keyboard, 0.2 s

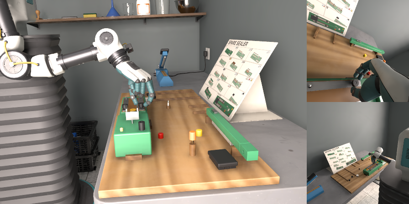R -50 220 799, -1 100 0, 90 1 -44, 24, tips 15 28 124, 24 66 125, 7 68 125, -10 40 62, -22 39 57. Base. Camera 315, -1 27 96, 100 5 0

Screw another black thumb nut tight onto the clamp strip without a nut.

> r1 s1 q23 x1 ring 0 0 1 little 0 -1 1
